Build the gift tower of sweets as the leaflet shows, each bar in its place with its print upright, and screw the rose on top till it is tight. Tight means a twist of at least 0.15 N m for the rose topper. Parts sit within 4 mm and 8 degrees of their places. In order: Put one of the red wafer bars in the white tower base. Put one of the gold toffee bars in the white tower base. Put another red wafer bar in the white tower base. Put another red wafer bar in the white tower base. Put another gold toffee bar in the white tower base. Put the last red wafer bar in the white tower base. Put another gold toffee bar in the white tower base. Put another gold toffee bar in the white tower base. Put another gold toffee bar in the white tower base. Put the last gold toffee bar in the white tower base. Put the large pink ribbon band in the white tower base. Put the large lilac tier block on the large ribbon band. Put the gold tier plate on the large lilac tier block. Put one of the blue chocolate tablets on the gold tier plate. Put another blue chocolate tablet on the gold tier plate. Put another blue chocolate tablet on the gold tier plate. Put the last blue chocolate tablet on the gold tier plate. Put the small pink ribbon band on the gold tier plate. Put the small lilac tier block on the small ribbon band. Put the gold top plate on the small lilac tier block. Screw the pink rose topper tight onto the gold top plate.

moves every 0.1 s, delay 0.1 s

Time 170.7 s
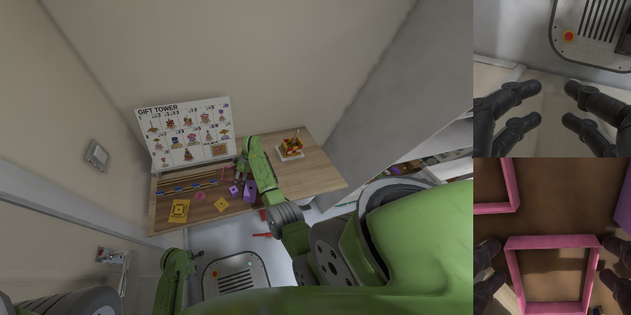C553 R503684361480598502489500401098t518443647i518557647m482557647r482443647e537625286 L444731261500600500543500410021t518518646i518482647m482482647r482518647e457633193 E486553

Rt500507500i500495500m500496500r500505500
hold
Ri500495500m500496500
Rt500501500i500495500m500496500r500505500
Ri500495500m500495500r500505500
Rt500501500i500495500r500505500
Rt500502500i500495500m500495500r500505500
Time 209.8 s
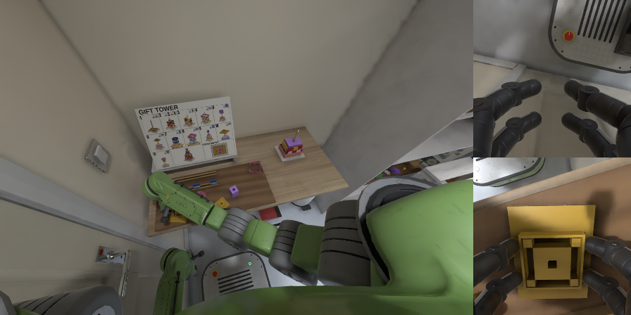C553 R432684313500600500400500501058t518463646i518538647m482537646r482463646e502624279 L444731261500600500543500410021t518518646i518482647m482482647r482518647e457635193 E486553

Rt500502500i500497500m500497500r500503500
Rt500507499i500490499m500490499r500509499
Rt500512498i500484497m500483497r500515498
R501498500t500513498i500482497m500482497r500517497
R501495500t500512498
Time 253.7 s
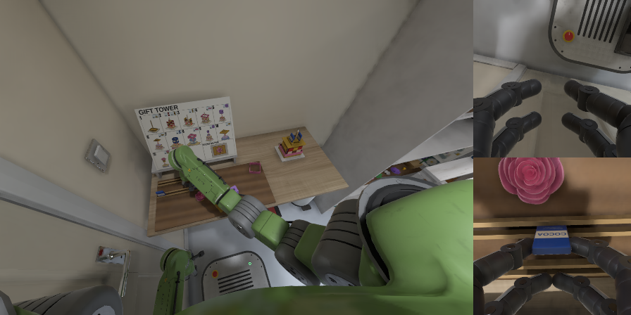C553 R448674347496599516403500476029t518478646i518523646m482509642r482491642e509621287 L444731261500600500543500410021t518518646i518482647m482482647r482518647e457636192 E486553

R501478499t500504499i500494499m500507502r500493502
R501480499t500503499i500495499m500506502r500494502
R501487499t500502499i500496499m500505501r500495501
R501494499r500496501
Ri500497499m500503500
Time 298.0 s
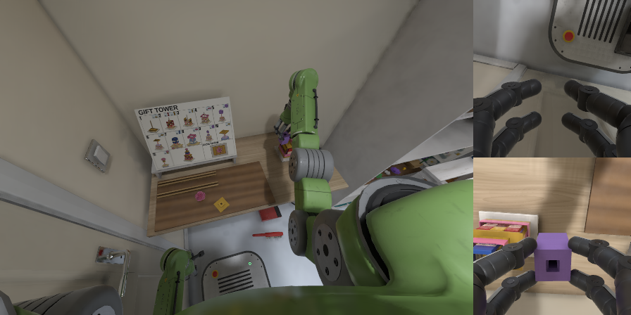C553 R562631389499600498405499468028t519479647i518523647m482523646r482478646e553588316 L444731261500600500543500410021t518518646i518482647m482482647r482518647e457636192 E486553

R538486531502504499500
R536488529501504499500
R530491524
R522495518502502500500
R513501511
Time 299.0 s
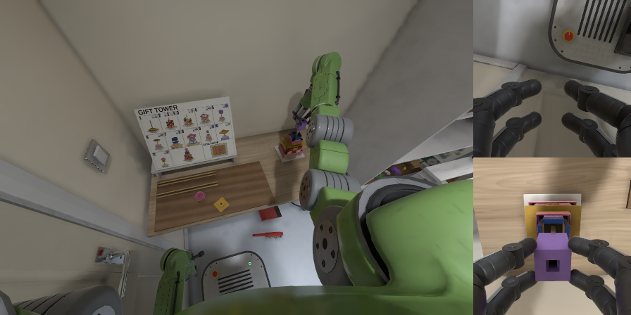C553 R581627404500600499403500474028t519479647i518523647m482523646r482478646e563577331 L444731261500600500543500410021t518518646i518482647m482482647r482518647e457636192 E486553

hold
hold
R498498498
hold
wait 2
R499502499
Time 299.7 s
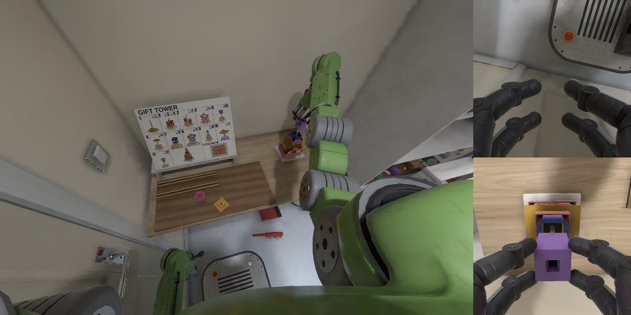C553 R581627404500600500403500474028t519479647i518523647m482523646r482478646e563577330 L444731261500600500543500410021t518518646i518482647m482482647r482518647e457636192 E486553

R499505499
R499507498
R499507498
R499508498
R499510499
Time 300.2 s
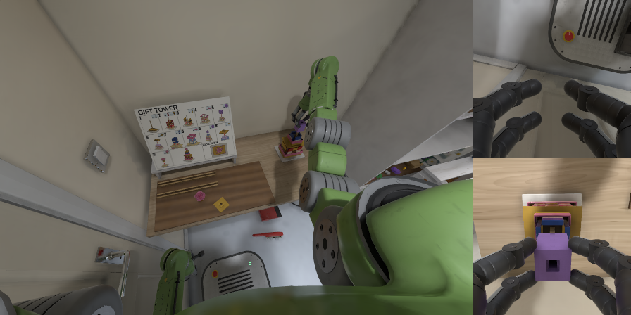C553 R581630404500600500403500474028t519479647i518523647m482523646r482478646e563579330 L444731261500600500543500410021t518518646i518482647m482482647r482518647e457636192 E486553

R499513499
R499515498
R499513498
R499510498
R499505499
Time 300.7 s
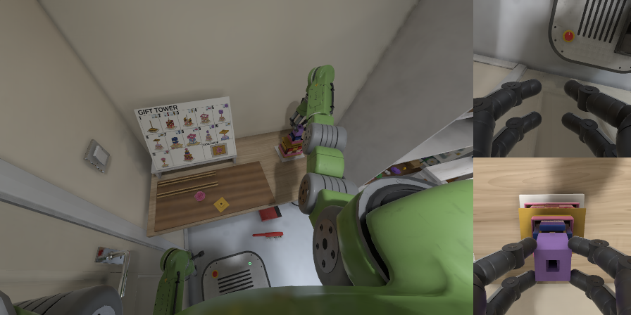C553 R581638404500600499403500474028t519479647i518523647m482523646r482478646e563585330 L444731261500600500543500410021t518518646i518482647m482482647r482518647e457636192 E486553

R499502499
hold
hold
hold
R500504498
R500510498
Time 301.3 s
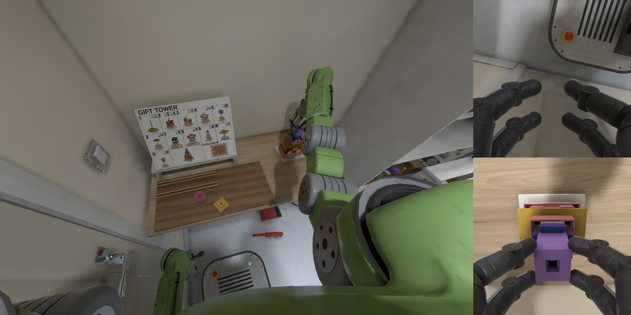C553 R581639404500600500403500474028t519479647i518523647m482523646r482478646e563585330 L444731261500600500543500410021t518518646i518482647m482482647r482518647e457636192 E486553

R499513499
R499514499
R499512498
R499508498
hold
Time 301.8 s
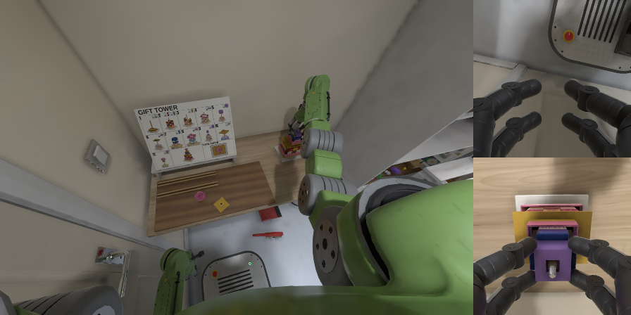C553 R581647404500600500403500474028t519479647i518523647m482523646r482478646e563589329 L444731261500600500543500410021t518518646i518482647m482482647r482518647e457636192 E486553

hold
R499499499
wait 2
Rt500509497i501486496m501488496r501512496
Rt500503499i500495499m500496499r500504499
Rt500499500i500501500m500501500r500499500
Rt500499500i500501500m500501500r500499500
Rt500498500i500502500m500502500r500498500
Rt500498500i500502500m500502500r500498500
Rt500493500i500505500m500505500r500495500
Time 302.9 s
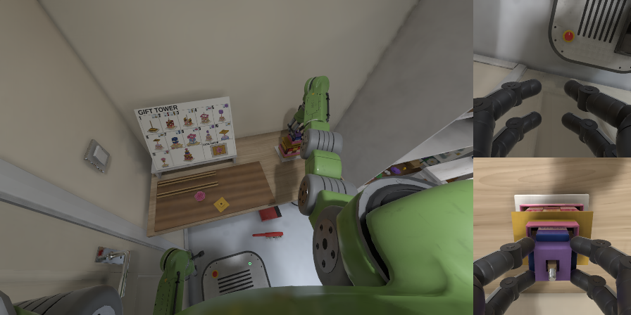C553 R581647404500600500403500474034t519476647i518526647m482525646r482475646e563589330 L444731261500600500543500410021t518518646i518482647m482482647r482518647e457636192 E486553

Rm500505500r500495500
Rt500496500m500503500
hold
hold
hold
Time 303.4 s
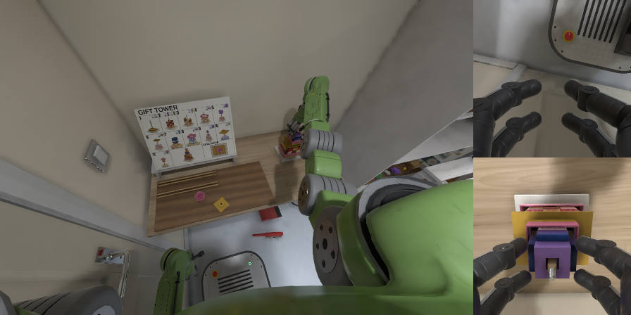C553 R581647404500600500403500474044t519470647i518530647m482530646r482470647e563589330 L444731261500600500543500410021t518518646i518482647m482482647r482518647e457636192 E486553

R500498498
R500492498
R499485498
R499480499
R499478499
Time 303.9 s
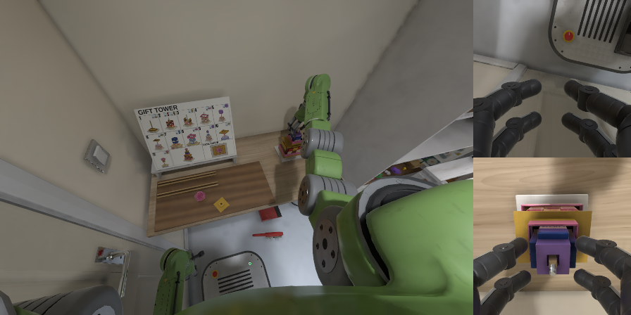C553 R581643404500600500403500474044t519470647i518530647m482530646r482470647e563587330 L444731261500600500543500410021t518518646i518482647m482482647r482518647e457636192 E486553

R499483498
R499491498
hold
R500498499
hold
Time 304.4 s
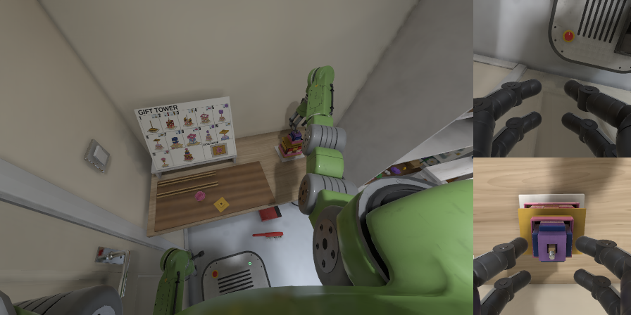C553 R581638404500600500403500474044t519470647i518530647m482530646r482470647e563585330 L444731261500600500543500410021t518518646i518482647m482482647r482518647e457636192 E486553

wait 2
Rt500494501i500506501m500506502r500494502
Rt500479503i500520503m500521503r500480503
Rt500465502i500534502m500534502r500466502
Rt500466499i500537499m500536499r500464499
Ri500526496m500526496r500474496
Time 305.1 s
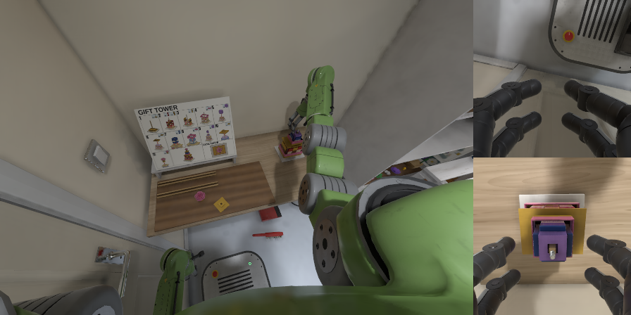C553 R581638404500600500403500474096t519443650i518555651m482555650r482445650e563585330 L444731261500600500543500410021t518518646i518482647m482482647r482518647e457636192 E486553

Rt500487497m500513497r500487497
hold
hold
R490499486t500504500i500497500m500497500r500503500
R480499472t500511500i500492500m500491500r500509500
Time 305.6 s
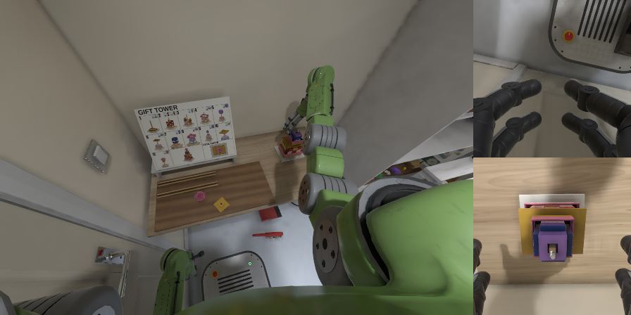C553 R581638404500600500403500474126t519424647i518574646m482574647r482426647e563585330 L444731261500600500543500410021t518518646i518482647m482482647r482518647e457636192 E486553

R469500460t500513500i500488500m500488500r500511500
R462501454t500510499i500489499m500489499r500511499
R457505453499498500500t500507499i500489499m500489499r500510499
R454507454498496500500t500506500i500488500m500489500r500511500e478513458 Le500500500
R453509456498495501500t500505500i500487500m500488500r500512500e479509460
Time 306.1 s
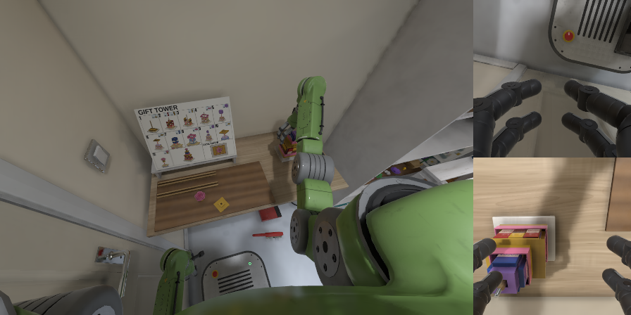C553 R562639383501600502404501472100t519441647i518557646m482557646r482443646e551600306 L444731261500600500543500410021t518518646i518482647m482482647r482518647e457636192 E486553

R453511458498494501500t500506500i500487498m500487498r500512500e481511462
R452512460498492500500t500507500i500487493m500488494r500512495
R451513462498491500500t500508500i500487487m500487488r500512490
R450515463499491501500t500509500i500488487m500488486r500513485
R449517464499491501500t500509496i500489491m500489490r500511489
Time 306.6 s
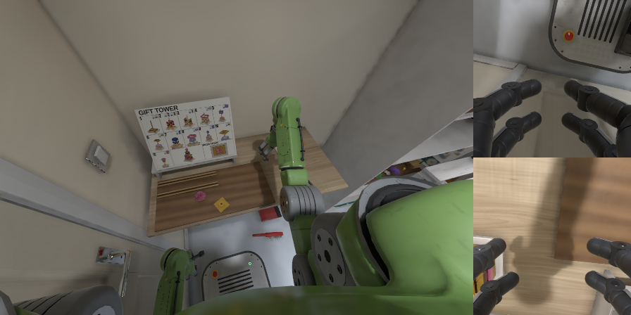C553 R537646361501600501408501460068t519451647i518536637m482536638r482462640e542608286 L444732261500600500543500410021t518518646i518482647m482482647r482518647e457636192 E486553

R449518465499490501500t500510492i500496496m500495495r500510493
R449519467499490501500t500509489i500497499m500497499r500503498
R449520468499491501500t500512487i500497499m500497499r500503499
R448522468499491501500t500510492m500497500e492513485
R449523469499491501500t500507497i500499500m500499500e492511487
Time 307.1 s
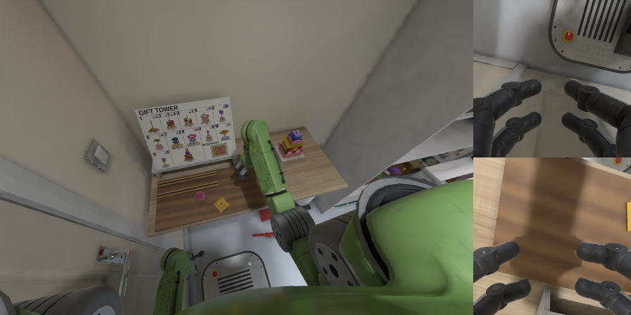C553 R510656344500600501416501445043t519468633i518527631m482528631r482472631e537616275 L444732261500600500543500410021t518518646i518482647m482482647r482518647e457636193 E486553

R449524469499491501500t500497505i500495499m500496499r500505499e492514491 Le500501499
R451524470499493501500t500494502i500499500m500499500r500501500
R454524471500494501500t500500497
R463521475500496501500
R473517481500497501500t500504497
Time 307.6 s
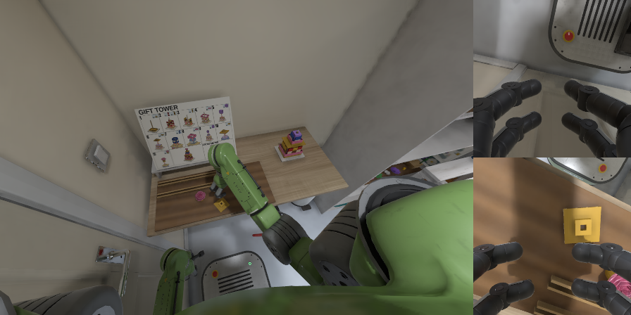C553 R484668328501600500425501434040t519469632i518525630m482525630r482475630e533623271 L444731261500600500543500410021t518518646i518482647m482482647r482518647e457636192 E486553

R485515489t500503499
R494514495t500503500i500501500
R499508499
hold
R501500499
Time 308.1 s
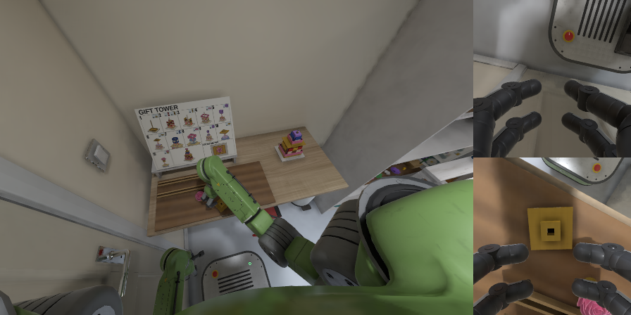C553 R478675324500600500426500433036t519474630i518526630m482525631r482474630e532625271 L444731261500600500543500410021t518518646i518482647m482482647r482518647e457636192 E486553

hold
hold
hold
R501500500
R502500500
R502500500
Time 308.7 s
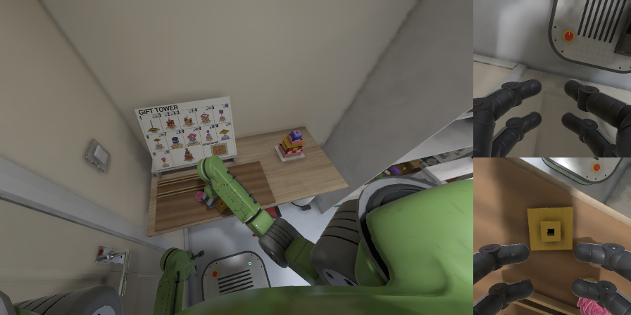C553 R479675324500600500426500433036t519474630i518526630m482525631r482474630e532626270 L444731261500600500543500410021t518518646i518482647m482482647r482518647e457636192 E486553

R501500500
hold
hold
R500510499
R500520499
R500523499
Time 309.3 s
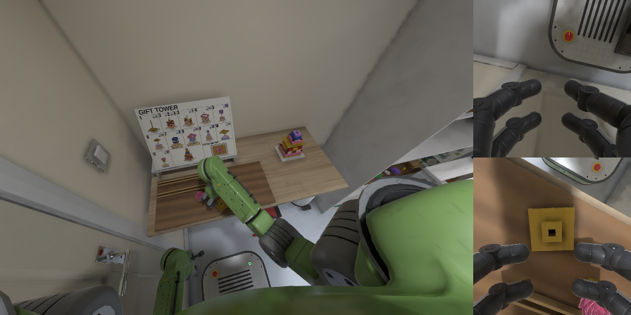C553 R479677324500600500426500433036t519474630i518526630m482525631r482474630e532626270 L444731261500600500543500410021t518518646i518482647m482482647r482518647e457636192 E486553

R500522500
R501518500
R501513499
R501507499
R500504499
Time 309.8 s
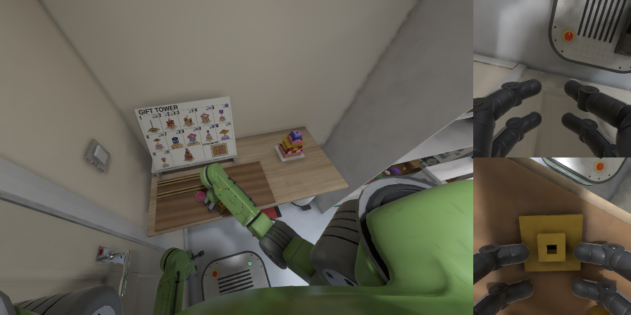C553 R479688324500600500426500433036t519474630i518526630m482525631r482474630e533630270 L444731261500600500543500410021t518518646i518482647m482482647r482518647e457636192 E486553

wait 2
R501500500
hold
Rt500503500i500497500m500497500r500503500
Rt500508500i500492500m500492500r500508500
Rt500504500i500497500m500497500r500503500
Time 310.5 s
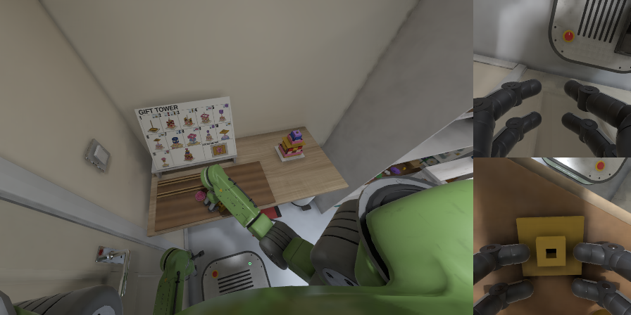C553 R479689324500600500426500433030t519477631i518524630m482523631r482477631e533631270 L444731261500600500543500410021t518518646i518482647m482482647r482518647e457636192 E486553

Rt500501499i500497499m500496499r500504499
Rt500503498i500494497m500494497r500506497
Rt500504498i500492497m500492497r500508497
Rt500505498m500493497r500507497
Rt500497501i500503502m500499502r500501502
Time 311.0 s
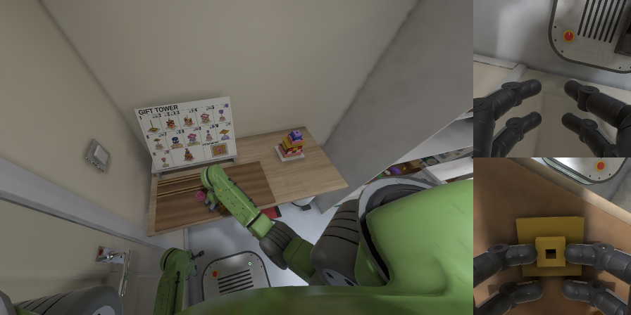C553 R479689324500600500426500433020t519481629i518517628m482515628r482485628e533631270 L444731261500600500543500410021t518518646i518482647m482482647r482518647e457636192 E486553

Rt500500501i500500501m500502502r500498502
Rt500502500i500496499m500499501r500501501
Rt500507498i500491497m500493497r500506497
Ri500491497r500507497
Rt500506498i500491497m500494498r500506498
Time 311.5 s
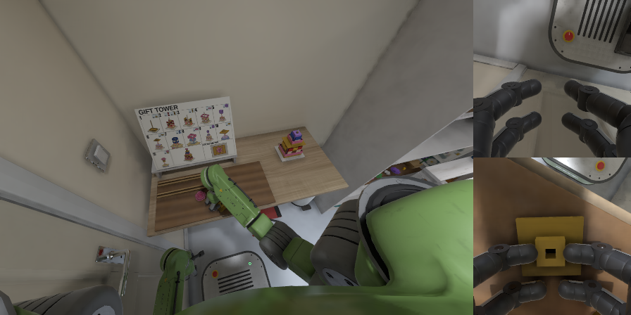C553 R479689324500600500426500433019t519482630i518517629m482510627r482490627e533631270 L444731261500600500543500410021t518518646i518482647m482482647r482518647e457636192 E486553

R500497500t500506498
R500493500
R501489499
R501485499i500492497m500500501r500500501
R500480499t500505498i500493498m500502501r500499501
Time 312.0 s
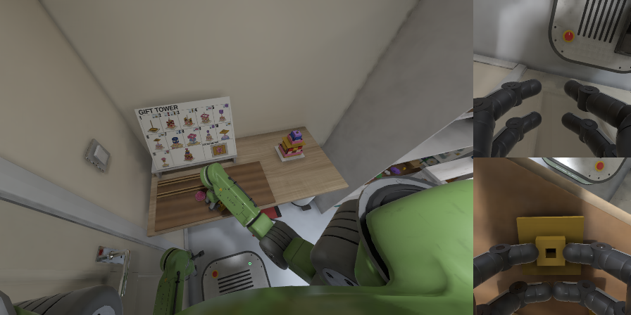C553 R479684324500600500426500433019t519482631i518517630m482507627r482492627e533629270 L444731261500600500543500410021t518518646i518482647m482482647r482518647e457636192 E486553

R500478500t500504498i500494498r500498501
R500484500t500503498i500495498m500503501r500497501
R501492500t499502499i500496499m500503502r500496502
R501497500m500503502
Rt500503499i500496498m500502501
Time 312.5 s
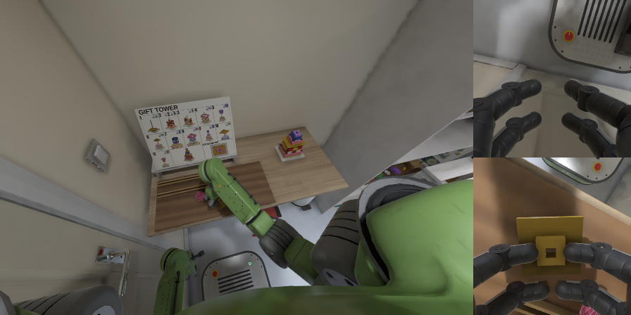C553 R479677324500600500426500433020t518481631i518518631m482511629r482489629e532627270 L444731261500600500543500410021t518518646i518482647m482482647r482518647e457636192 E486553

Ri500495498m500500499r500500499
Ri500494497r500501499
R502498501t500504498m500498499r500502499
R509492510500505500500t500505497i500493496m500498499r500502499
R517486520500511500500i500492496m500497499r500503499
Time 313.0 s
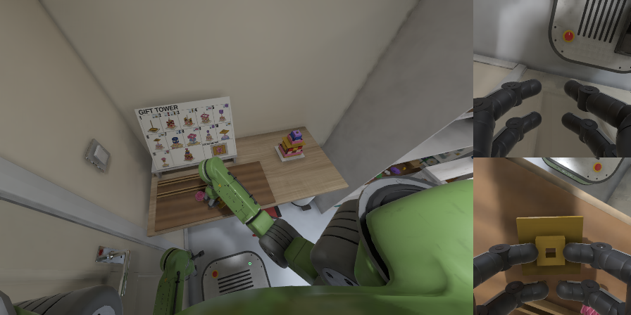C553 R480676326500600500424500435020t519481631i518517631m482510628r482490628e532626271 L444731261500600500543500410021t518518646i518482647m482482647r482518647e457636192 E486553

R526481528500515500500
R532480531500518500500
R535480531500519500500i500493497
R535481529500519500500t500504498m500501500r500499500
R535482527500519499500i500494498r500498501
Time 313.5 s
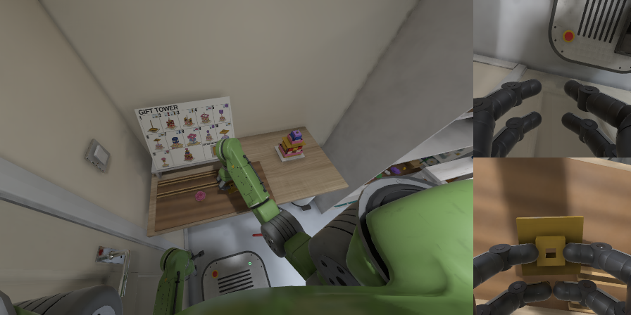C553 R496666342499600499407499463019t519482630i518517630m482508628r482492628e534622277 L444731261500600500543500410021t518518646i518482647m482482647r482518647e457636192 E486553

R534483526500519499500t500504499m500502501
R534484525500520500500i500495498r500498501e505487514 Le500500500
R534485523500520500500t500503499m500502501
R533485523500519499500
R533485523500519499500
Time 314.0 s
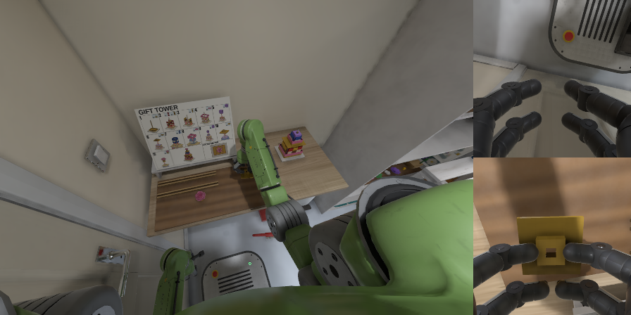C553 R515657356499600499400499499020t519481631i518517631m482511629r482489629e537616285 L444731261500600500543500410021t518518646i518482647m482482647r482518647e457636192 E486553

R533486523500519500500e507488518
R533486522500519500500e508486517 Le500499501
R533486521500519500500t499504498i500494497m500499500r500501500e509487518
R533486521500519500500e509486517 Le500501500
R533486521501519499500i500493497e510486519
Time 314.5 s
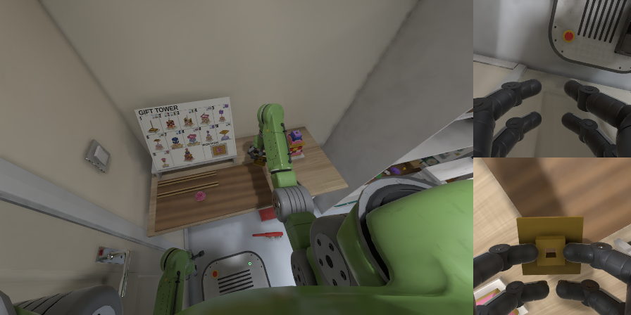C553 R532651368498600499406498534020t518481631i518517630m482510629r482490629e541610295 L444732261500600500543500410021t518518646i518482647m482482647r482518647e457636192 E486553

R533486521501519499500e511489520
R533486521501519500500i500494497e512490522
R533487522501519500500e513489522
R534487522501519500500
R535486522500519500500
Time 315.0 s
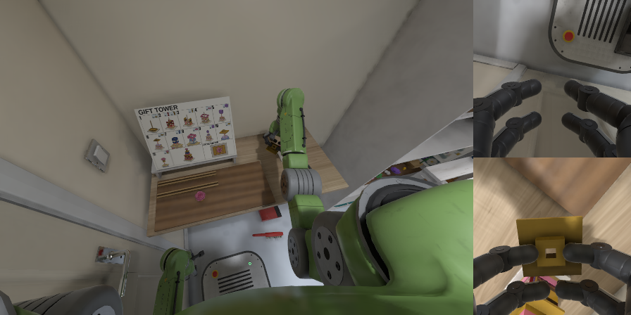C553 R550643381498600500424498565019t518481631i518517630m482510629r482490629e548603307 L444731261500600500543500410021t518518646i518482647m482482647r482518647e457636192 E486553

R536486523500520500500i500495498r500499500
R536486523501520500500
R536486524502519500500
R537487526501519499500
R539488527501519499500
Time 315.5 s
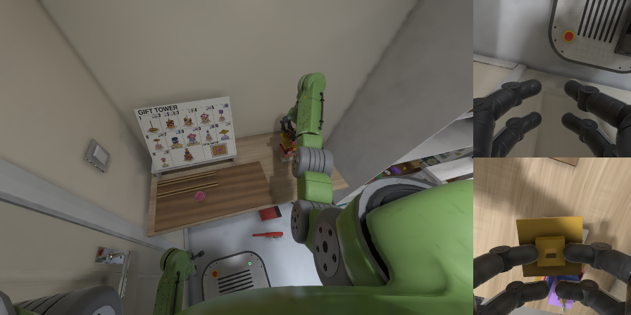C553 R570636394497600500453499588020t518481631i518517630m482510629r482489629e558594321 L444731261500600500543500410021t518518646i518482647m482482647r482518647e457636192 E486553

R538490527502518500500
R532498524502515500500i499494498r500501500
R523506518502512499500
R511511510502507499500i499494497
R502512503i499494497
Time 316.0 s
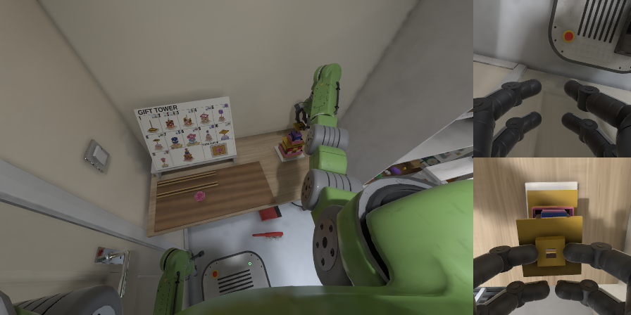C553 R585637406497600501477498597020t518482631i518517631m482510629r482490629e566586331 L444731260500600500543500410021t518518646i518482647m482482647r482518647e457636191 E486553

R499508499501501500500
hold
R499499499i499495498r500499500
Ri499495498m500501500
Ri499495498
R498500498499500500500i499495498
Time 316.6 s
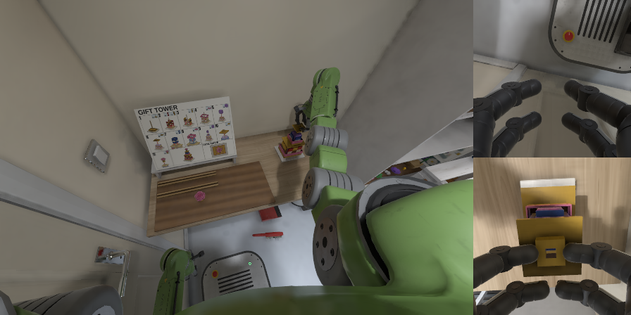C553 R585640406497600502478498597020t518481631i518517631m482510629r482489629e566588331 L444731261500600500543500410021t518518646i518482647m482482647r482518647e457636192 E486553

R498501498498500500500i499494497m500499500
R498501498i499493497r500501500
R499502499i499493497
R499505499i499493497
R499507498i498494498
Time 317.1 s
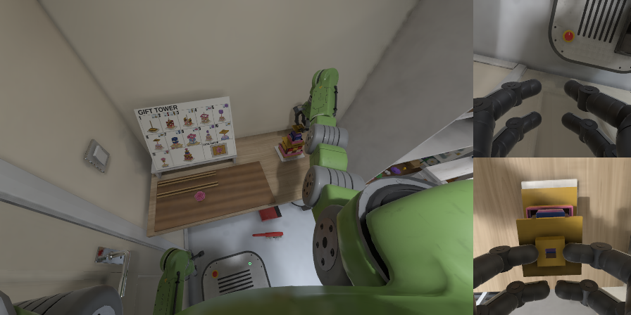C553 R585642406497600500478500598019t518481631i518517630m482510629r482490629e566587332 L444731261500600500543500410021t518518646i518482647m482482647r482518647e457636192 E486553

R500508498i498494498
R500509498i498495498m500501500r500499500
R499509498i498495497
R499507499i498495497
R499503499i498495497
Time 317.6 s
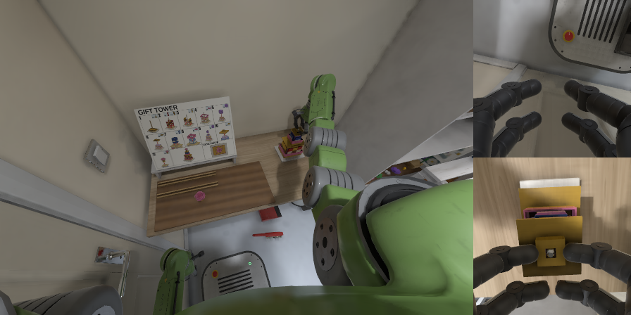C553 R585647406497600500478500598020t518482631i518517630m482510629r482489629e566589332 L444731261500600500543500410021t518518646i518482647m482482647r482518647e457636192 E486553

R499501499i498494498
Ri498493498m500499500r500501500
Rt501505498i498493497m500499499
Ri498493497r500501499
Ri498494497
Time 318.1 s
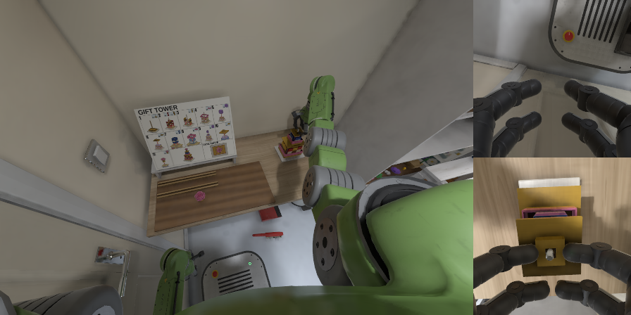C553 R585647406497600500478500597019t519482631i518517631m482510628r482490628e566590332 L444731261500600500543500410021t518518646i518482647m482482647r482518647e457636192 E486553

Rt500504498i498494497
Ri498494497
R498498498i498494497m500500501r500499501
Ri498494498
R498498498i498494498
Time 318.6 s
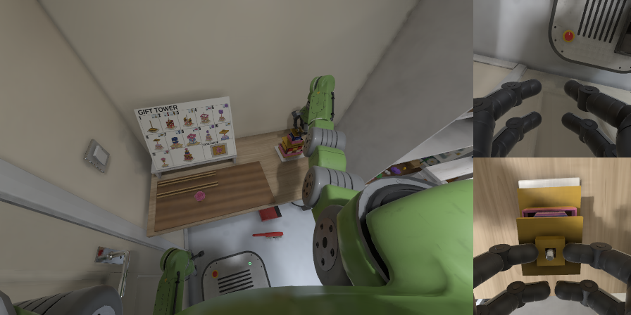C553 R585647406497600500478499597019t519481631i518517630m482510628r482490628e566590331 L444731261500600500543500410021t518518646i518482647m482482647r482518647e457636192 E486553

R498498498499500500500i498494497
Ri498494497m500501500
R499499498i498495497
Rt500502499i499497499
Rt500500501i500500501m500499500
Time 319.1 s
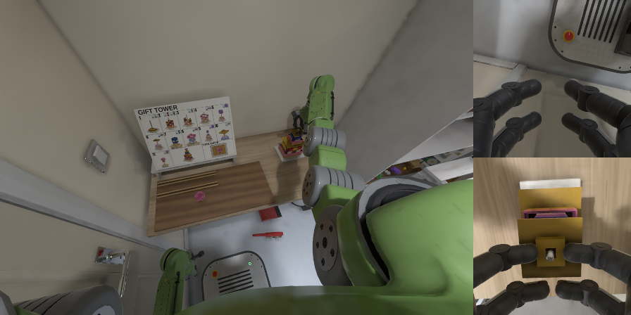C553 R585647406497600499478500597020t519481631i518517631m482510629r482490629e566589332 L444731261500600500543500410021t518518646i518482647m482482647r482518647e457636192 E486553

Rt500499500i500501500m500501500r500499500
Rt500498500i500501500r500498500
Rt500498499i500502499m500503500r500497500
Rt500497499i500503500m500503500r500496500
Rt500494500i500507500m500511501r500490501
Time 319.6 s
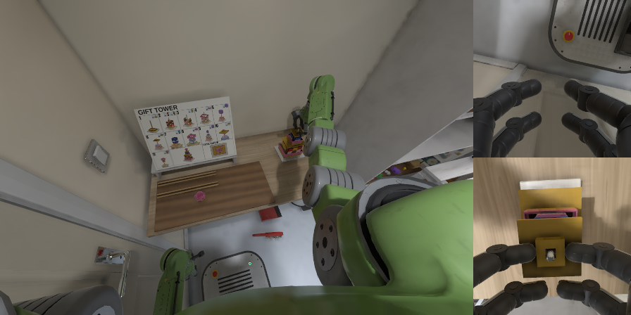C553 R585647406497600499478500597025t519479631i518520631m482512629r482487629e566589332 L444731261500600500543500410021t518518646i518482647m482482647r482518647e457636192 E486553

Rt500497500i500505500m500511502r500490502
Ri500503500
Rr500496501
hold
Rm500501500r500499500
Rr500499500
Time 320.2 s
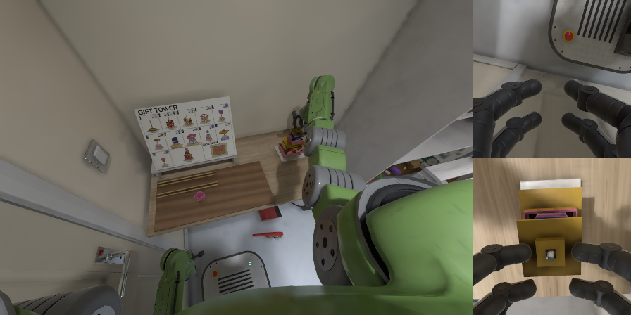C553 R585647406497600499478500598033t519475631i518524631m482523631r482477630e566589332 L444731261500600500543500410021t518518646i518482647m482482647r482518647e457636192 E486553

hold
R499495499
R499488499
R499482498
R499478498
R499480498
R499487498
